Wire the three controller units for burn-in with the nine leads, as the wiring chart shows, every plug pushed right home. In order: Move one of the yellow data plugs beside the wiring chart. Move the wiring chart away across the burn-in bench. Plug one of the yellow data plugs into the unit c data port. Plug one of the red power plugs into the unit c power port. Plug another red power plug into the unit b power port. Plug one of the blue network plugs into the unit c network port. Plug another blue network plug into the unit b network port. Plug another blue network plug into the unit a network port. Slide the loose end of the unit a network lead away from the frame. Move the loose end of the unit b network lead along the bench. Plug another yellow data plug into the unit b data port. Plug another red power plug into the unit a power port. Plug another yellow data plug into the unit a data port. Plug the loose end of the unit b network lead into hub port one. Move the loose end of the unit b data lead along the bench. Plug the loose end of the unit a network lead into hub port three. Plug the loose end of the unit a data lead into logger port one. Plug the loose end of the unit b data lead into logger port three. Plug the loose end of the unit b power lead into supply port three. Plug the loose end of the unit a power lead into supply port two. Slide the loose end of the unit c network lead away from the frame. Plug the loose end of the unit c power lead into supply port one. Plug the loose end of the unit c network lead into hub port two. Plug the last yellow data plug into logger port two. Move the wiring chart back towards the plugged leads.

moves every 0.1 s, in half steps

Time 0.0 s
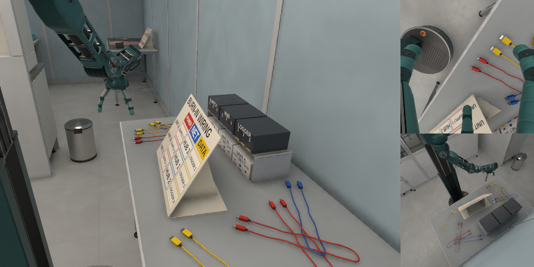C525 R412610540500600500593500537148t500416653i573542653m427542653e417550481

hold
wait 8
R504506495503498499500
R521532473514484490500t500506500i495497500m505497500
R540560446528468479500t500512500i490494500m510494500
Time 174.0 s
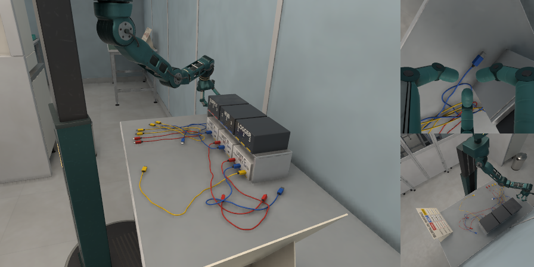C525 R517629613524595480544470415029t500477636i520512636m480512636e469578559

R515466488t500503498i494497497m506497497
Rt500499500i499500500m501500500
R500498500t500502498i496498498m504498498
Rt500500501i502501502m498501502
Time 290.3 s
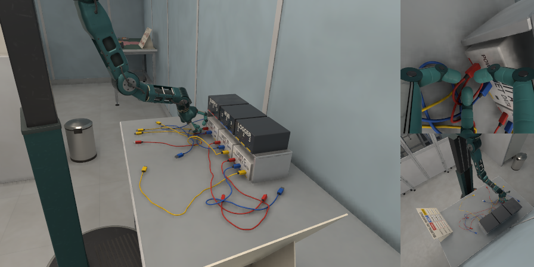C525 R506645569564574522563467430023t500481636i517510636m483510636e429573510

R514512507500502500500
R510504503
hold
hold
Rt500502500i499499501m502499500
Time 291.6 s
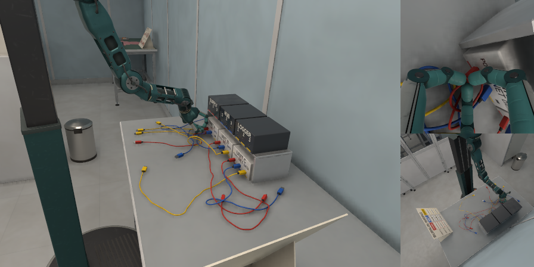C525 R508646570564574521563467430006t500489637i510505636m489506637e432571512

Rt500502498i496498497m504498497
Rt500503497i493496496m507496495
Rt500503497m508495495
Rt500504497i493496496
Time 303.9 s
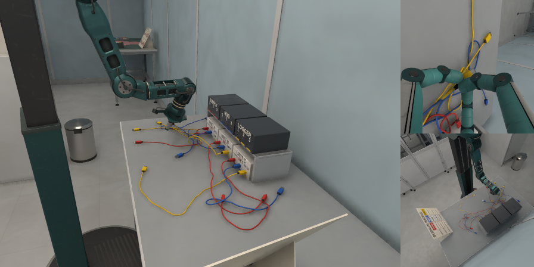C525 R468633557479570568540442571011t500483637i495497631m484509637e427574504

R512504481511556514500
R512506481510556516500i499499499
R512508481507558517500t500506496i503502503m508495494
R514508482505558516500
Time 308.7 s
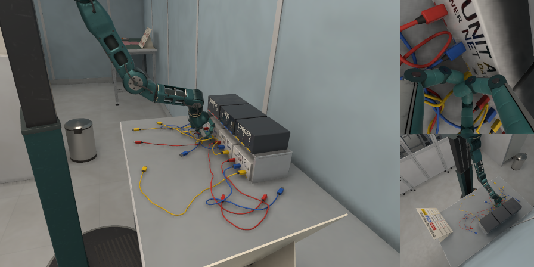C525 R517645548556581519570467437015t500486637i488493626m483510639e439570506

R504496502
R499496502500500496500
hold
R504500502t500511492i501501502m518490487
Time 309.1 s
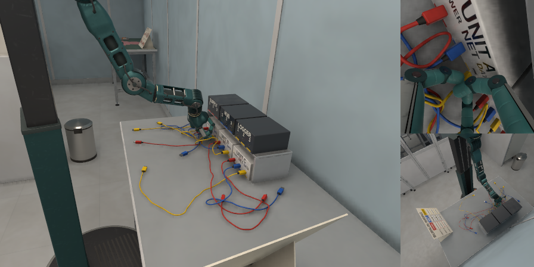C525 R517645548557580519569465437015t500486637i488493626m482510639e437570506

R508500502t500508495i505503505m514492491
R512500504t500509494i504502504m515491489
Rt500510493i502501501m517490488
Rt500511492i499499499m518490487
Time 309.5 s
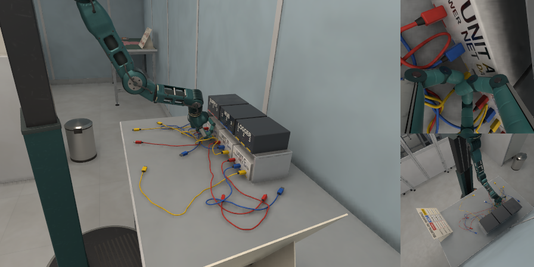C525 R517645548557580519569465437013t500486637i491495628m482510639e439570506

Rt500512491i498499498m520489485
Ri497498498m520488484
Ri498499498
hold
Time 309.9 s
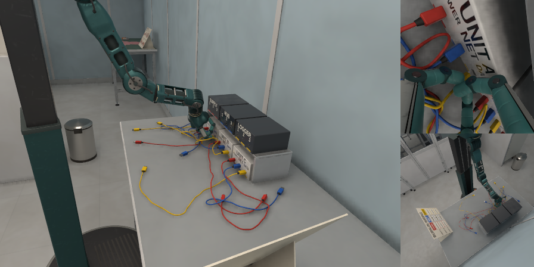C525 R518645548557580519569465437015t500486637i488493626m482510639e439570506

hold
R502498501502500496500
R500498500503502495500
R502500501
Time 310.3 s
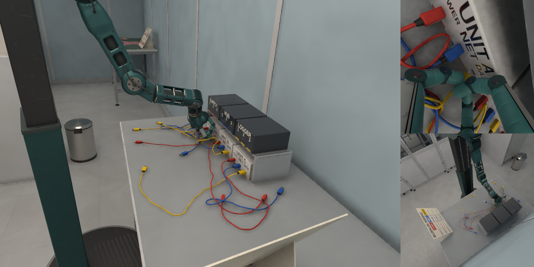C525 R518645548558579519568465436015t500486637i488493626m482510640e437570506

R505500503t500510493i502501502m518489486
R508500502t500509494i503502504m517490488
R512500504t500510493i502501502m518489486
Rt500511492i499500500m520489485
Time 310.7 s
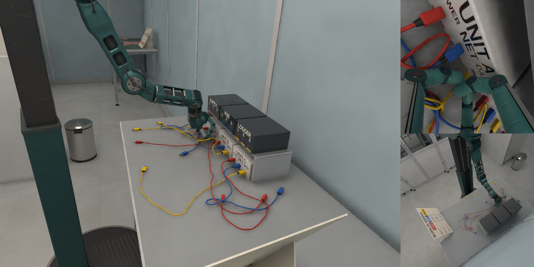C525 R518645548558579519568465436014t500486637i489494627m482510640e438570506

R512498504t500512492i499499499m520488484
hold
hold
R506498501
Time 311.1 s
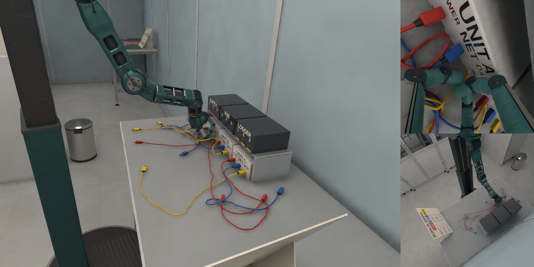C525 R518645548558579519568465436015t500487636i489493626m482510640e438570506

R500498500
R500498500
R500498500
Rt500510493i501500501m519489485
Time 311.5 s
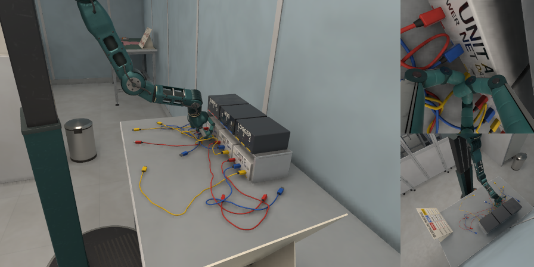C525 R517644548559579519568465436015t500487637i489493626m482510640e437571506

R504500500t500511492i499500500m521488484
R506500501t500510493i501501501m519489485
R508500502t500509494i502501502m517490487
Rt500510494m519489486
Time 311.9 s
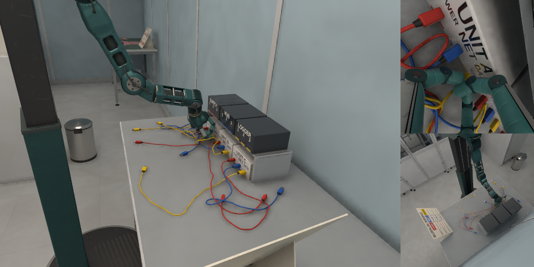C525 R518644548559579519568465436014t500487636i489494626m482510640e437570506

Rt500511492i499500500m520488484
Ri499499499
hold
hold
R504500502495500497500
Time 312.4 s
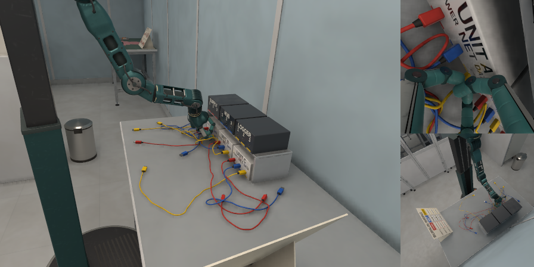C525 R518644548559579519568465436015t500487636i488493626m482510640e437570506

R499500502488500498500
R498502504478498495500
R498502504473498495500t500510494i501501502m519489486
R499500502481498497500t500506496i505503505m515492489
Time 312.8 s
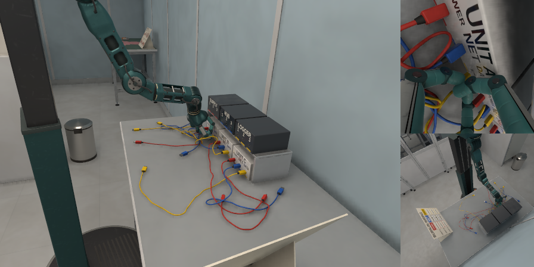C525 R518644548561579509567454442015t500487636i488493626m482510640e437570508

R501498503492500498500t500505497i506503506m514492490
R504500502m513493491
hold
R508500502t500506496i504502504m514492490
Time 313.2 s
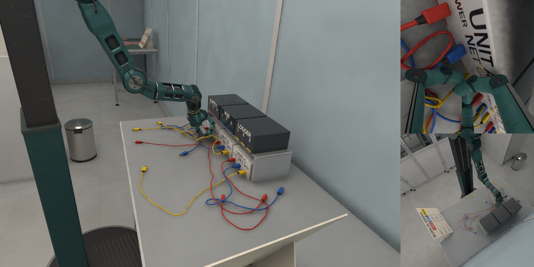C525 R518644549561579506567452444013t500487637i490494627m482510640e437570509

R508500502t500507495i502501503m515491489
R508500502500500500500t500508495i501501502m517490488
Rt500509493i500500501m518490486
Rt500510493i499500500m519489485
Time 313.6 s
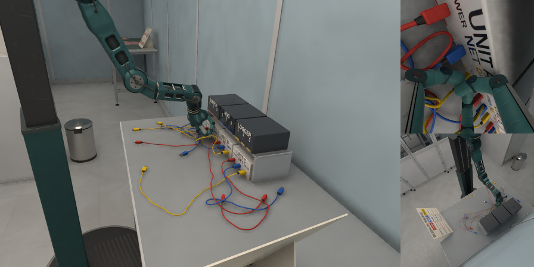C525 R518644549561579505567452444014t500487637i490494627m482510640e438570510

Rt500511492i498499498m521488483
Ri499499499
R508500502501500498500
R510500503502500496500
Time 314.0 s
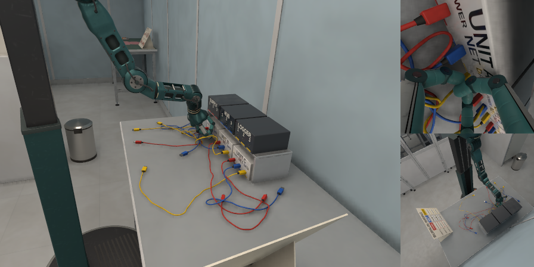C525 R518644549561579505567452444014t500487636i489494626m482510640e438570510

R512500504503500495500
R512498502504498493500
hold
hold
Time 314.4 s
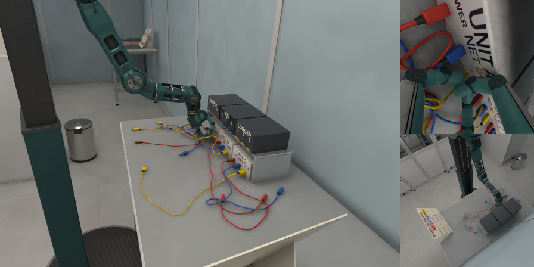C525 R518644549563577507566451443015t500487636i489493626m482510640e437570509

hold
R512500504499500502500t500514490i497498497m524486480
R510500503497500505500t500520483i490494487m532482467
Rt500523480i487493483m534480462
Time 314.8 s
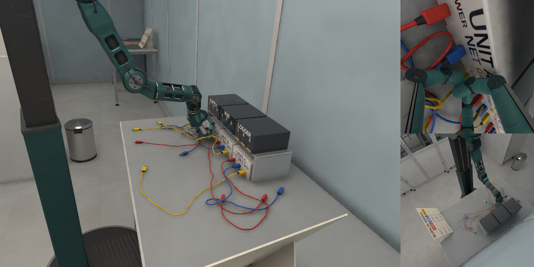C525 R518644549561579506567452444017t500487636i486492623m482511640e438570510

Ri490494488m535480461
R512498502502500496500i497498499
R514498503i502501507
R518498505504500493500
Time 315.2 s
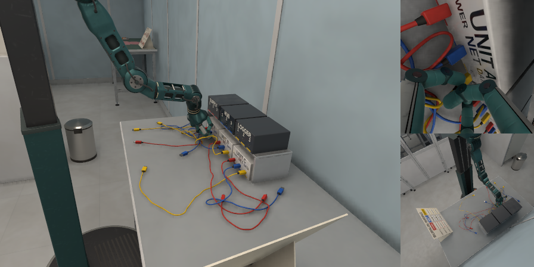C525 R518645549561579506567452444023t500488636i478487615m482511640e438570510

R522496505505500491500i501501502
R528494508505500487500i499499497
R532494508506500483500
R536492509506500483500
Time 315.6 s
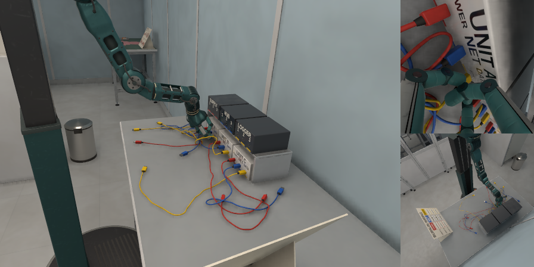C525 R518644549566574507564448443019t500491633i478487616m483510640e436570509

R536494509506500488500t500519485i500500501
R512504504503500495500t500518485i502501505m523487475
Rt500516487i504503508m521488478
R510502503t500514489i506503509m519489481
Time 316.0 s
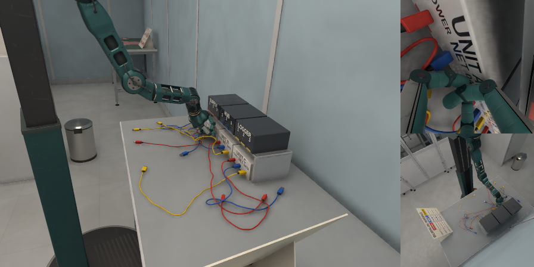C525 R522643550571570509561446441009t500494633i477487614m494503633e436570509

Rt500513490i507504510m517490483
R508502502500500500500t500511492i509505511m515491486
R498500499t500509494i511506513m512493489
R485496494t500507495i512507514m511494491
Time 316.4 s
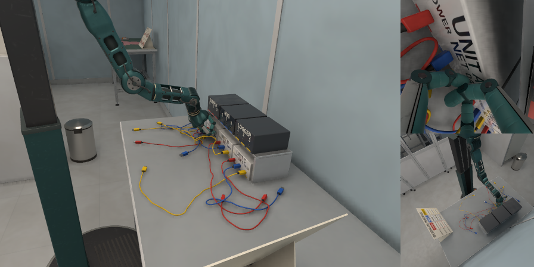C525 R522643550571570509561446441008t500494634i479488616m494503634e435571508

R470494489503502504500t500502497i518510516m505497494
R459492483507502508500t500492501i526515517m495503499
R454490481513504514500t500484503i534520516m488507501
R450490479518506518500t500486501i528516514m488507501
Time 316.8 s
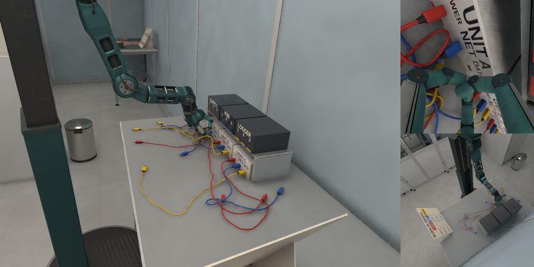C525 R515641547567573512562453438004t500486637i497498627m488507636e428574504

R451490477520506522500i523513510
R456492480520506522500
R472496488513504514500
hold
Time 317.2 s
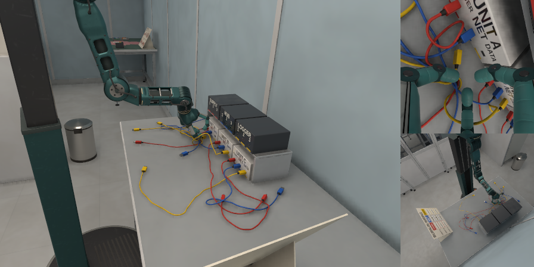C525 R506640543557580519565470430027t500478636i519511637m481511636e422575500

R498500499
hold
R502500501500498500500t500503500i497498500m502499500
R504502505500484500500t500503499i497498498m502499499
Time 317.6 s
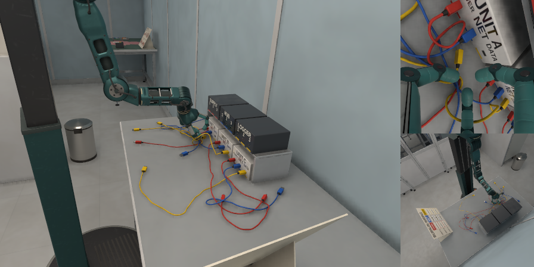C525 R505640544557580520566470431026t500479636i518511637m481511636e422575500

R507504508500470500500t500506497i493496495m507496496
R508504511500464500500t500501500i498499499m501499500
R509504514500462500500t500503498i495497497m505497497
R509504514500462500500t500498502i502501503m498501503
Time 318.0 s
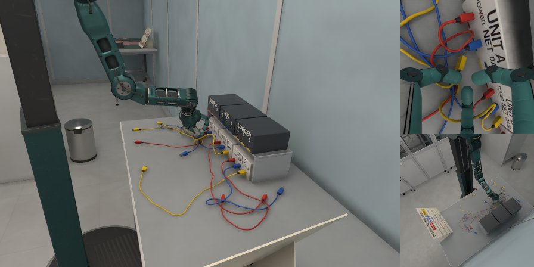C525 R507640546550580534582470451017t500482635i514508634m486508634e429574501

R509506514499462502500m498501502
R509506514497462501500t500498502
R510506512498464499500i502501501
R510510512500472500500
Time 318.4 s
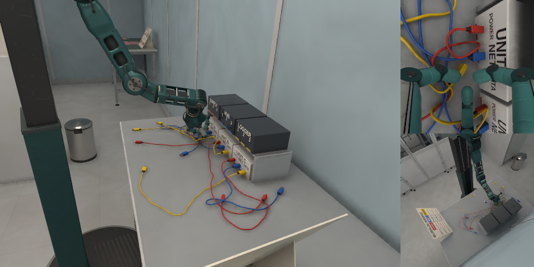C525 R508642549540580545592469474022t500481637i516509636m483510636e440570503

R510514512499480502500
R508518511
R504522509
R503522504500500500500
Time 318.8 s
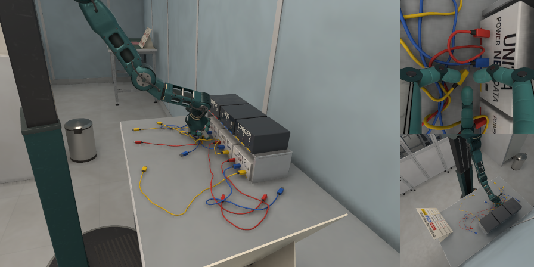C525 R510646552536580547593470480022t500480637i517510636m483510636e447566506

R502516501
R502508501
R500504500
hold
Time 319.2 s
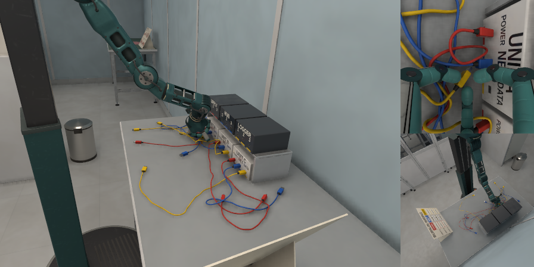C525 R510648552536580548593470480022t500480637i517510636m483510636e449564506

hold
hold
R500502500
R500506500t500503500i498499500m502499500
Rt500506500i496497500m504498500
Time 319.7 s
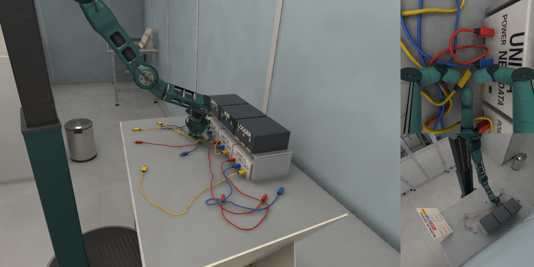C525 R510648552536580548593470480021t500481637i516510636m483510636e450564506

hold
Rt500505500i496497500m504497500
Rt500504500i496497500m504497500
Rt500499500i496497500m501500500
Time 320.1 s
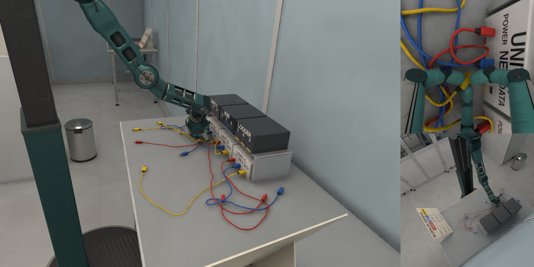C525 R510649552536580548593470480011t500487637i512507637m487507637e450564506

Ri495497500
Rt500499499i495497500m500500499
Rt500503498i498499498m504498497
Rt500505497i497498496m506497496
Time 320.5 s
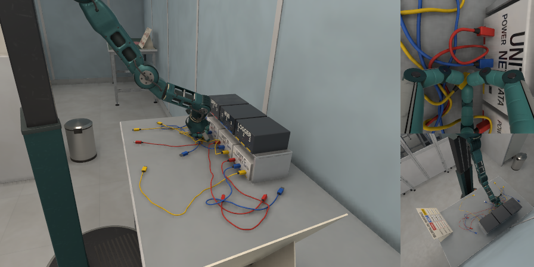C525 R510648552536580548593470480008t500486637i507504637m487507637e450564506

hold
Rt500505498
Rt500505497i498499499m507496496
Ri499500500m506496496
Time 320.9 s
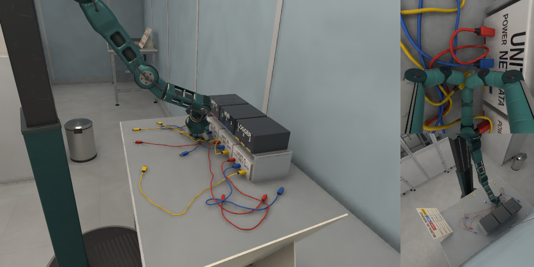C525 R510648552536580548593470480006t500486637i505503633m488507637e450564506

Ri498499499m508496495
R500498500t500507496i497499498m509495494
R494486495i497498498m510494494
R486470488500498500500i498499499m509495494
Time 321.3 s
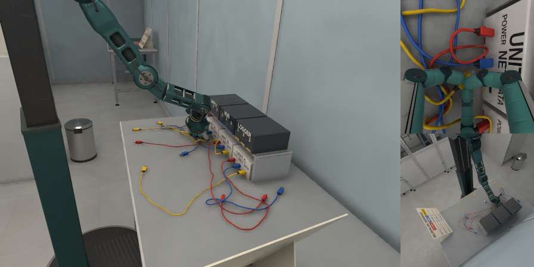C525 R509647551536580547593470480004t500486637i503502632m488507637e448565506

R467460485501480498500t500505497i502501501m506496496
R454458485502462496500t500506497i501500501m508496495
R450470483504450493500t500507496i499500500m509495494
R455482483504444488500t500508495i498499498m510494493
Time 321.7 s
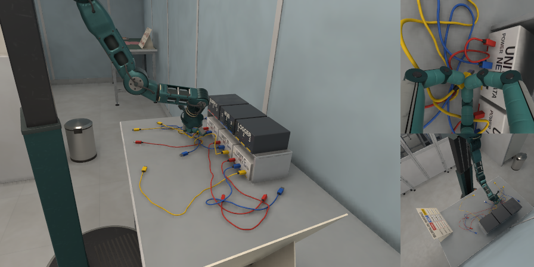C525 R501640548527579555594467501004t500487637i504502633m488507637e440569503

R459488488506440485500i497498497m511494492
R460488491504440484500t500509494i496498497m512493491
R462488496501442485500
R462488500498442486500
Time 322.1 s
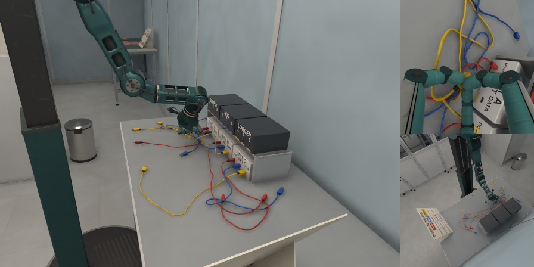C525 R492637546509575565582457538003t500487637i502501632m488507637e438571502

R463488506497442487500
R464488508496442487500
R466488514493440487500
R464490517492440489500
